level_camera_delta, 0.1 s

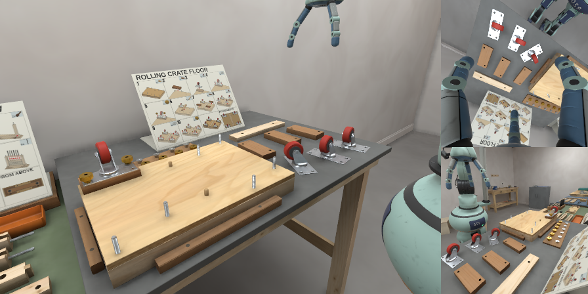R 282 7 760, 0 100 0, -81 0 -59, 142, tips 0 -82 147, 71 41 147, -71 41 147. Base. Camera 352, -2 39 92, 100 5 0

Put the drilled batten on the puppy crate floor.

R487505520500515500488t500512500i490494500m510494500 B500500500
